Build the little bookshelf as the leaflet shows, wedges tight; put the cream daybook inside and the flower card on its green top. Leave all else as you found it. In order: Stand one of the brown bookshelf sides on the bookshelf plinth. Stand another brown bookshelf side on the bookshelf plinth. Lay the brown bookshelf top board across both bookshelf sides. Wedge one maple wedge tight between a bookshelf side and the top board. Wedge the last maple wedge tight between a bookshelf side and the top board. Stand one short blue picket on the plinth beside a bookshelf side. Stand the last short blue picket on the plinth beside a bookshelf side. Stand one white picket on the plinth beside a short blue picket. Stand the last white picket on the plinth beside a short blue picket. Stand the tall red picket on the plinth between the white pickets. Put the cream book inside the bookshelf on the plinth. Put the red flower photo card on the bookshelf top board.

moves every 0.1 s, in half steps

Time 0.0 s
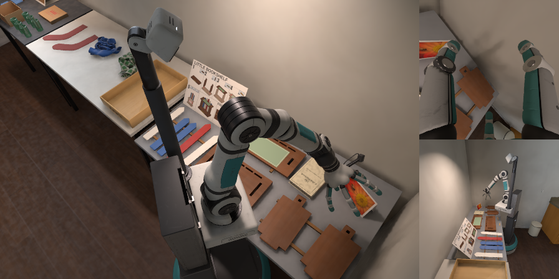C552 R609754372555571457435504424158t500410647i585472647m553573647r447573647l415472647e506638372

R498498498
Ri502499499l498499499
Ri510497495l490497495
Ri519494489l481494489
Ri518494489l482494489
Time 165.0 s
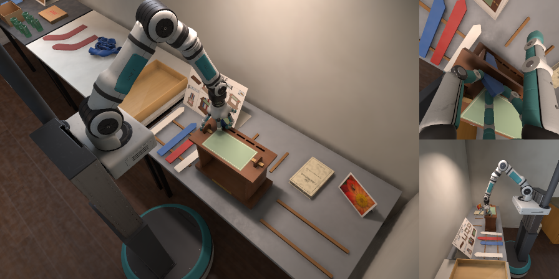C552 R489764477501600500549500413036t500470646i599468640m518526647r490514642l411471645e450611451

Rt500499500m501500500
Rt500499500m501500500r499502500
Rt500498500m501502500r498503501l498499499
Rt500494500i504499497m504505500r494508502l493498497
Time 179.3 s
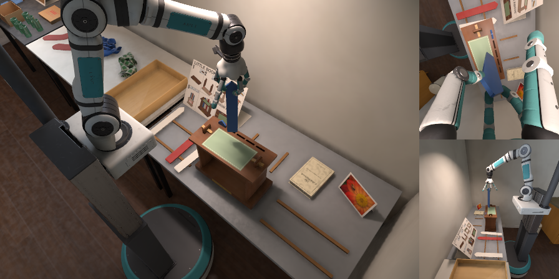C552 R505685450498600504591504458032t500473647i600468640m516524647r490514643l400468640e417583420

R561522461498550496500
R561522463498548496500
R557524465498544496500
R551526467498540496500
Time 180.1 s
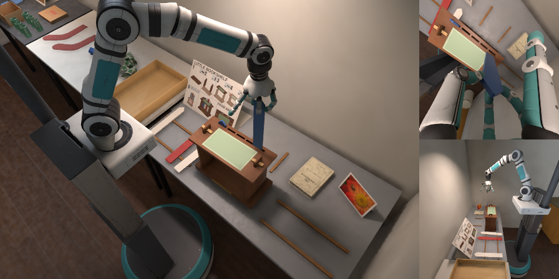C552 R527696437502600501552500415032t500473647i600468640m516524647r490514643l400468640e435590420

R504508494
R500504496500502498500
R498502498
hold
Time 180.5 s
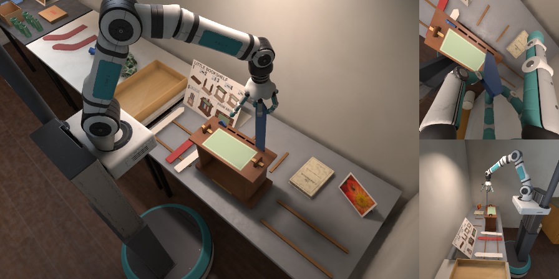C552 R528698437503600501549499413032t500473647i600468640m516524647r490514643l400468640e436590420

Rm496485494
hold
hold
hold
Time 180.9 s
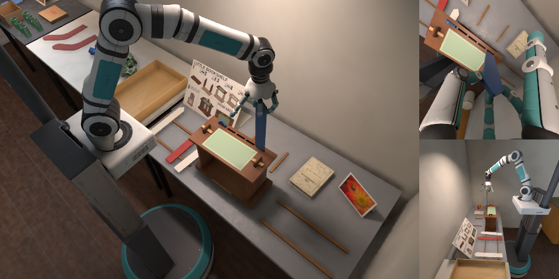C552 R528698437503600501550499413033t500473647i600468640m518524647r490514643l400468640e436590420

hold
R496498500
hold
hold
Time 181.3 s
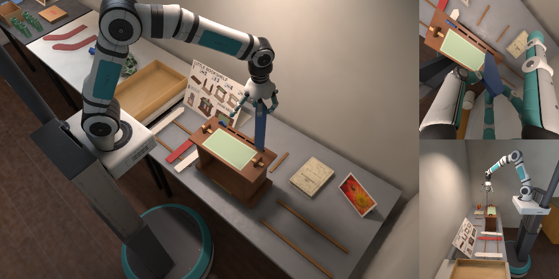C552 R528698437503600501550499413034t500473647i600468640m518525647r490514643l400468640e436590421

Rm493485493
R498498500
R502500500500502500500
R504500502
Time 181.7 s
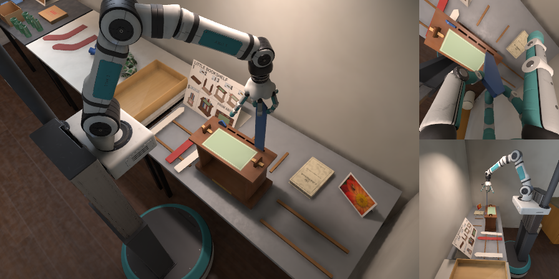C552 R528698437503600501549499413035t500473647i600468640m519526648r490514643l400468640e436590421

R504500502502504500500
R504502502
R504504500500502500500
R500506500m491483492
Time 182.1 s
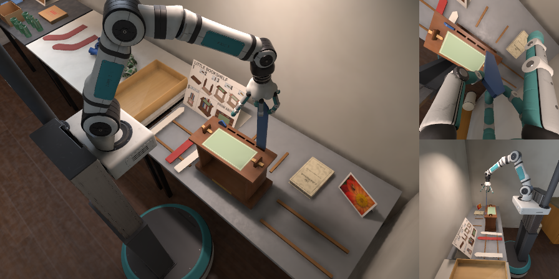C552 R530699438503600502547500412035t500473647i600468640m519526648r490514643l400468640e438591421

R498508500
R498510498
R498508498
R496506498
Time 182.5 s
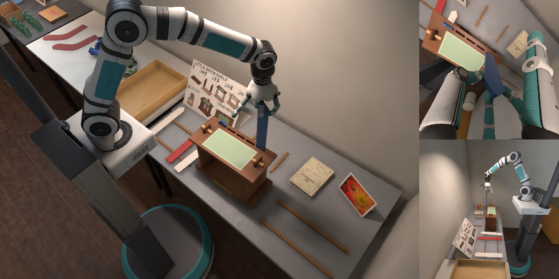C552 R530701438503600501547500412035t500473647i600468640m518526648r490514643l400468640e439592421

R496504498
hold
hold
hold
R500500502498500500500
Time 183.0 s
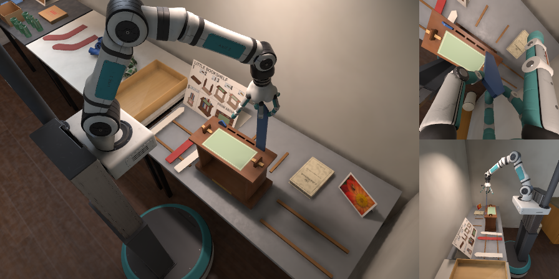C552 R530702438503600501547500412035t500473647i600468640m518526648r490514643l400468640e439592421

R502504506498498502500
R504512506498498504500
R502522504496498502500
R500534502
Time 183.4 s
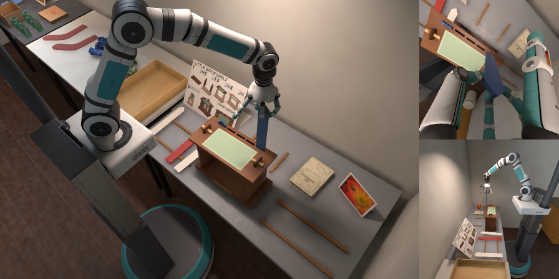C552 R531705439501600499548499412035t500473647i600468640m518526648r490514643l400468640e442594423

R498542500
R496556498
R496566498
R498578498
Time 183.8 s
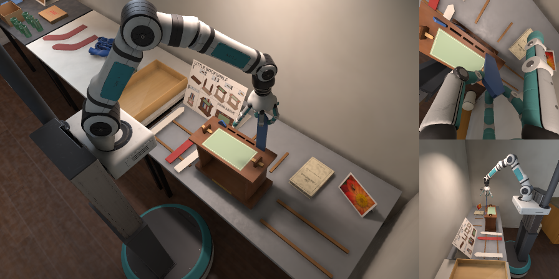C552 R531718439501600499548498413035t500473647i600468640m518526648r490514643l400468640e447598424

R498584498
R496586498
R496582498
R496570498
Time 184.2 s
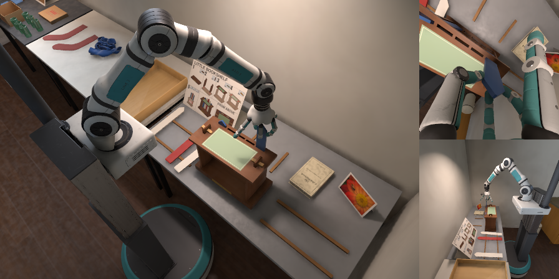C552 R531737439501600499548498413035t500473647i600468640m518526648r490514643l400468640e456606425

R498556498
R498536498
R498518500
R496506500
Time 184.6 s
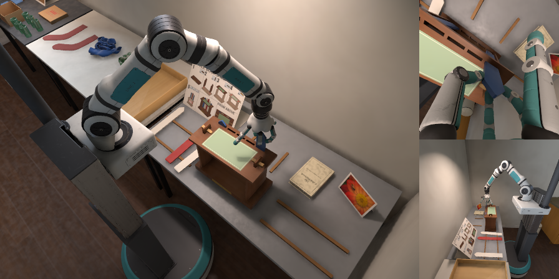C552 R531746439501600499548498413035t500473647i600468640m518526648r490514643l400468640e460610426

hold
hold
hold
R500502500
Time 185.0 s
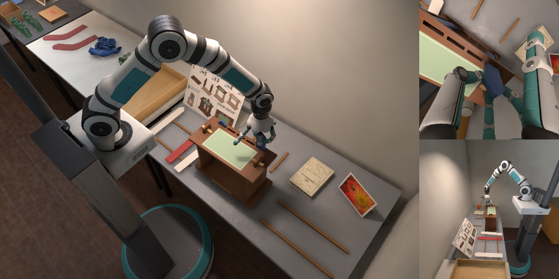C552 R530747439501600499548498413035t500473647i600468640m518526648r490514643l400468640e460610426

R500510500498500502500
R498522500
R496534500
R498538500
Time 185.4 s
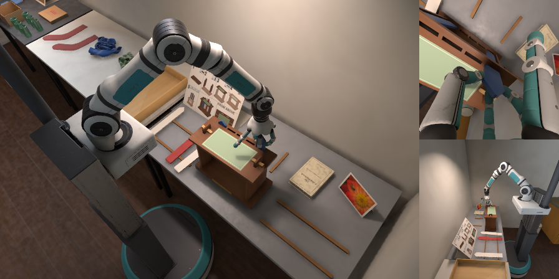C552 R530753439500600498548498413035t500473647i600468640m518526648r490514643l400468640e463614427

R498536498
R498528498
R496518498
hold
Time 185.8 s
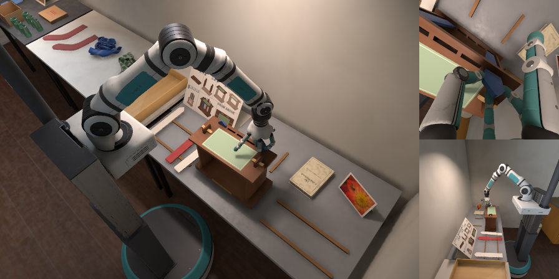C552 R531758439500600498548498413035t500473647i600468640m518526648r490514643l400468640e465618427

R498500500
hold
hold
R496500498
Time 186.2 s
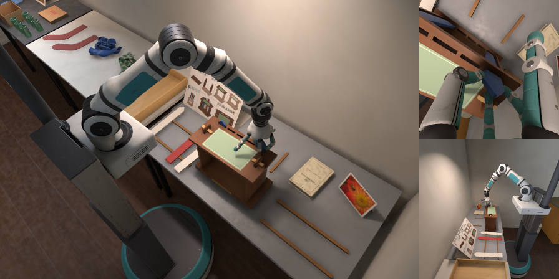C552 R531759439500600498548498413035t500473647i600468640m518526648r490514643l400468640e466618428

R496500498500500498500
hold
hold
hold
R498500498
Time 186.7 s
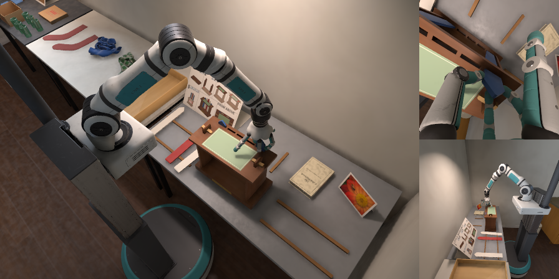C552 R530759439501600498548498413035t500473647i600468640m518526648r490514643l400468640e466618428

R498504498502500500500
R498508500
R498508500
R498508500
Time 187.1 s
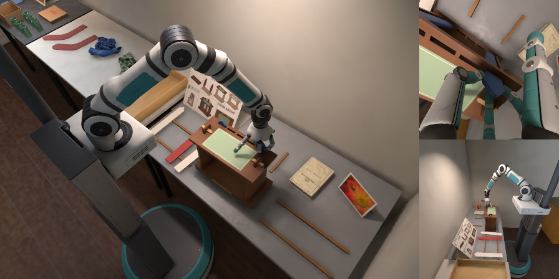C552 R530761439501600499548498413035t500473647i600468640m518526648r490514643l400468640e466619427

R498508498
R498506498
R498506500
R498508500
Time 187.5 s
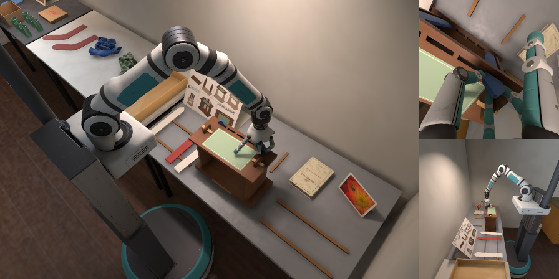C552 R531763439501600499548498413035t500473647i600468640m518526648r490514643l400468640e467620428

R498508500
R498506500
hold
R498498500
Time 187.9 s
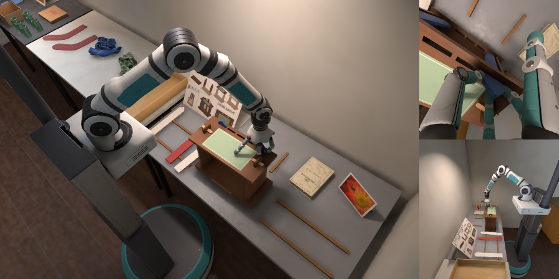C552 R531764439501600499549498413035t500473647i600468640m518526647r490514643l400468640e468621428

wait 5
R498498498t500509496m493485493
Rt500504499m497493498
Rt500499500m500501500
Rr499501500
Rm501501500
Rt500499499r499502500
Rt500498500m502501500r498503501
Rt500494499i503499498m504504499r495507501l497499498
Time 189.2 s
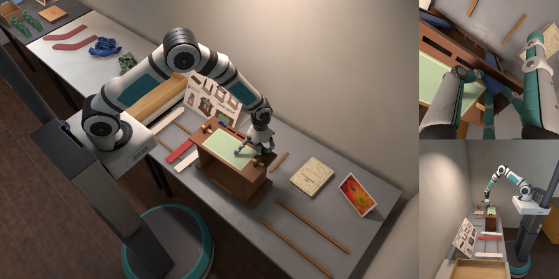C552 R531764439501600499548498413039t500470647i600468640m518528648r488516643l400468640e468621428

Rt500491500i506498495m507507499r491512503l493498495
Ri505498496m505505499r491512503l491497493
Rt500496500i510497492m502501499r493510502l492497494
Ri510497492m499498500r495509502l493498494
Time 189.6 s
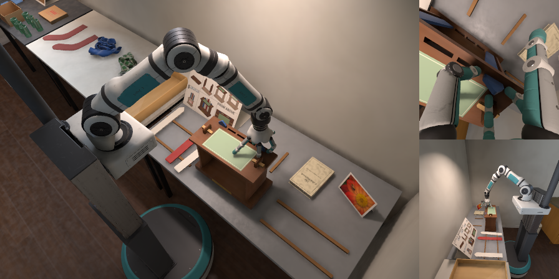C552 R531764439501600499548498413059t500462647i603467638m524534647r480526646l393465634e468621428

Ri508497493r496508501l495498495
R498494498m499498500
R498488498i503499497r497506501
R498478500500498500500l497499497
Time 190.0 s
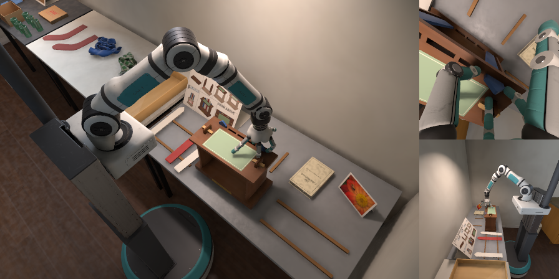C552 R530763439501600499548498412062t500462647i611464631m523531647r476531646l390464632e467621428

R498470500r499504501l497499498
R494462506500494496500r501502500
R492456514502486490500r502499500l498499498
R487454526502478484500r502497499
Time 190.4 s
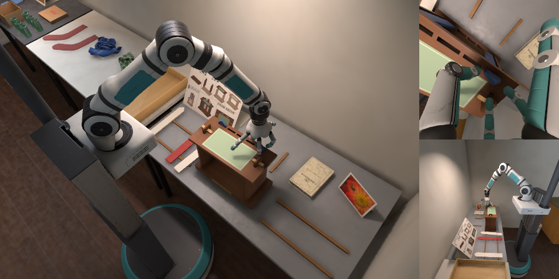C552 R530755441505600499553497415063t500462647i613463629m523531647r476535647l388464630e463614428

R481458536500470478500r502496500l499500499
R475466548503460472500
R471474555507452468500
R467482563505446464500r500499500
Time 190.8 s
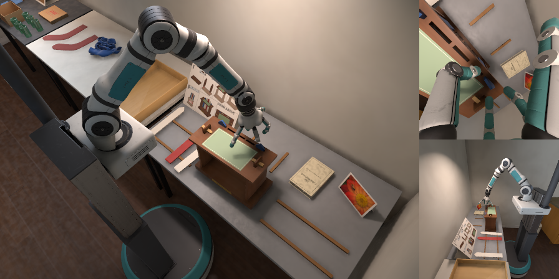C552 R526748451524597506574486434061t500462647i613463629m523531647r478531647l388464629e453605431

R463488567501444462500
R457492573497444462500
R452494579495446462500
R446500585491446464500
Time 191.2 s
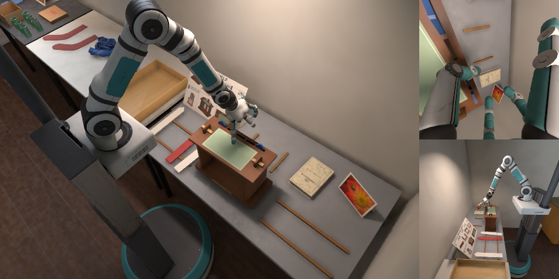C552 R518746468546587519587461470061t500462647i613463629m523531647r477531647l387463629e447601437

R442502589487446468500
R438504591487446472500
R438508593486444476500
R436514591486444480500
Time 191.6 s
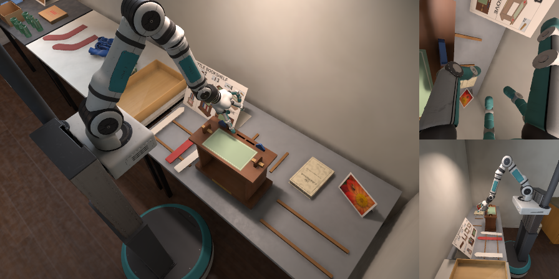C552 R505747489554579531580441511060t500462647i613463629m523531647r477531647l387463629e442602448

R438518591484446484500
R438530587480448488500
R438540581478448490500
R441554571474446493500
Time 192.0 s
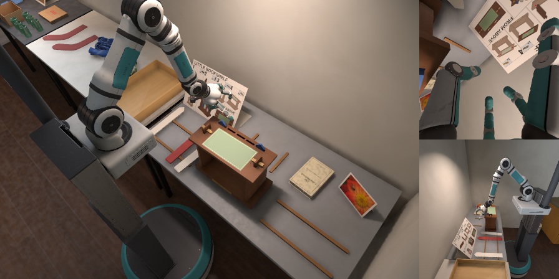C552 R491754509548579540561438549060t500462647i613463629m523531647r477531647l387463629e439608460

R445568561470446495500
R451580547468446497500
R455588535468444501500
R466594521466444505500
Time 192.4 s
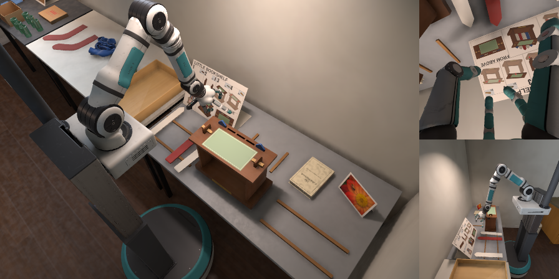C552 R480772520533587536531454583060t500462647i613463629m523531647r477531647l387463629e440620472

R474596507464446505500
R484572498474460505500
R492540492486478504500
R498522490490486504500
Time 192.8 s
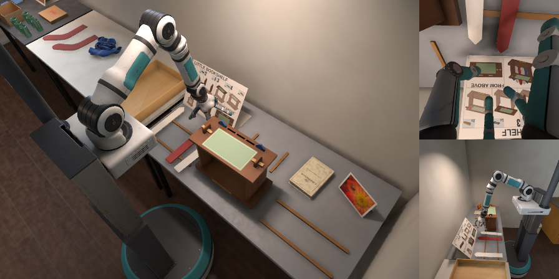C552 R476788521520594526505473596060t500462647i613463629m523531647r477531647l387463629e443632478

R498520492492488504500
R498522494492488504500
R498522494492488502500
R498516494494490502500
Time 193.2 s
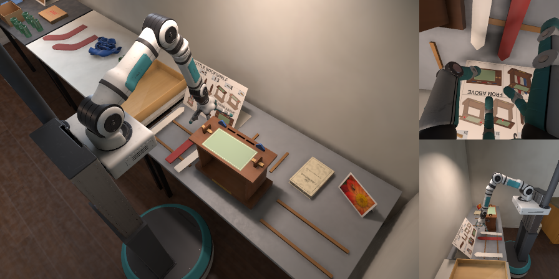C552 R475793520516597521496479598060t500462647i613463629m523531647r477531647l387463629e445637479

hold
R500498496
R500498496500500500500
R500498498
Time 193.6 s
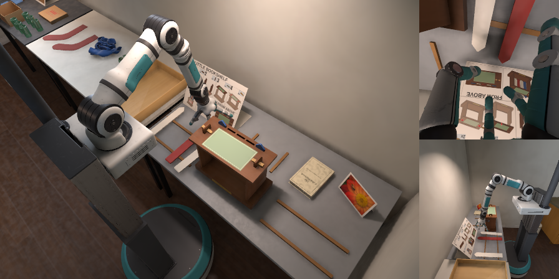C552 R475794519515597520494481598060t500462647i613463629m523531647r477531647l387463629e445638479

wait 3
R500498496
R502498496
hold
hold
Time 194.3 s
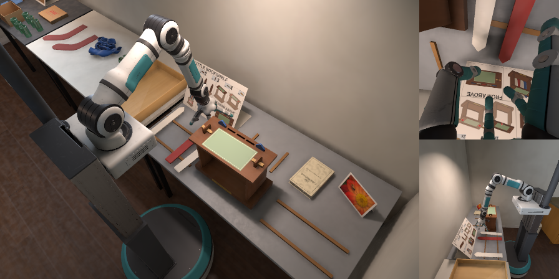C552 R476794519515597520494481598060t500462647i613463629m523531647r477531647l387463629e445638479

hold
R498504496498496500500
R498512496494492500500
R500524492488486502500
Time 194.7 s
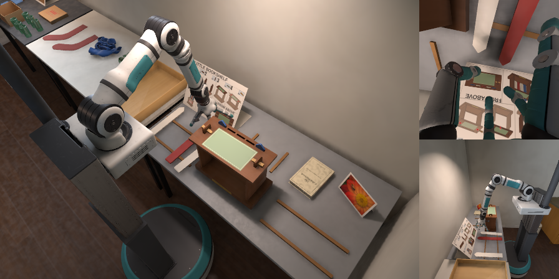C552 R475796519514598517490484598060t500462647i613463629m523531647r477531647l387463629e445639480

R502536486484480504500
R506548480480474508500
R511554474478472508500
R511556472480472506500
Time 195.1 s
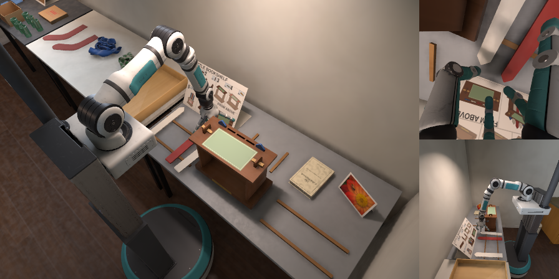C552 R477808514507600504471499596060t500462647i613463629m523531647r477531647l387463629e448649481

R513554472484476506500
R513544474488482506500
R512532478492488504500
R508518486
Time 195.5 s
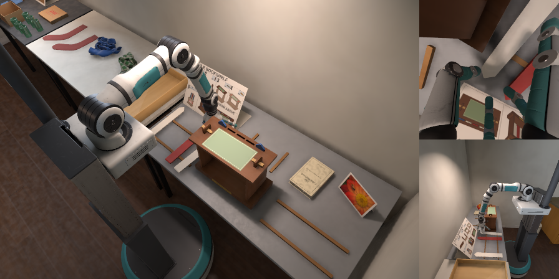C552 R479817509503600496459505591060t500462647i613463629m523531647r477531647l387463629e451660481

R506508492
R504502496
hold
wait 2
R500504498
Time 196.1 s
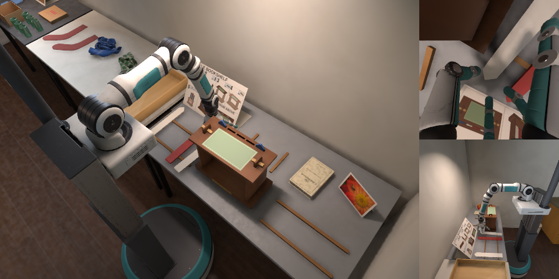C552 R480818509504600496460505591060t500462647i613463629m523531647r477531647l387463629e451661481

R498512498
R498524496
R500536496
R500542496
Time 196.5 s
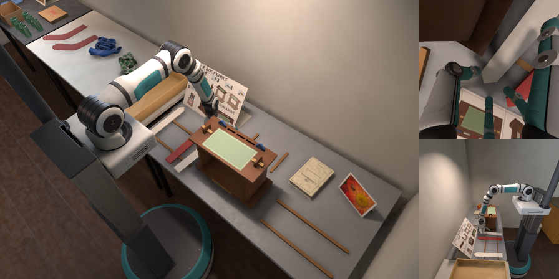C552 R480823509504600496460505591060t500462647i613463629m523531647r477531647l387463629e451667481

R500544498
R500536498
R498526498
R500514498
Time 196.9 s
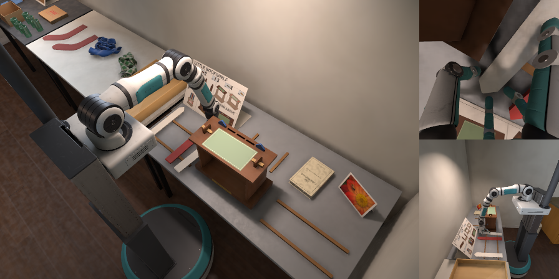C552 R479832509503600496460505591060t500462647i613463629m523531647r477531647l387463629e451675481

R500506498
hold
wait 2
Rt500503500m498497500r503497500
Rt500507500m496495500r505494500
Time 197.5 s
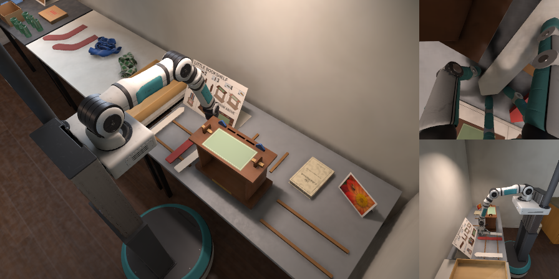C552 R480833509504600496460505591059t500462647i613463629m522531647r478530647l387463629e451676480

Rt500510500m494492500r506491500
Rt500511500m493491500r505493500
Rt500505500m497496500r504495500
Rt500502499m499498499r502498499
